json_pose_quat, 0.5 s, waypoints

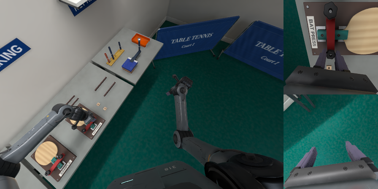R 473 -355 95, 17 9 -98, 37 -93 -2, 94. L 409 356 69, 0 0 -100, 83 56 0, 30. Base. Camera 214 -13 864, 35 -9 -93, -24 -97 0
{"right": {"position": [0.473, -0.355, 0.095], "rotation": [0.029, -0.978, -0.184, -0.090], "gripper": 0.094}, "left": {"position": [0.409, 0.356, 0.069], "rotation": [0.001, 0.468, 0.884, 0.001], "gripper": 0.030}, "base": [0.000, 0.000, 0.000]}

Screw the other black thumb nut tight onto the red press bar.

{"left": {"position": [0.408, 0.355, 0.068], "rotation": [0.001, 0.852, 0.523, 0.001], "gripper": 0.000}}
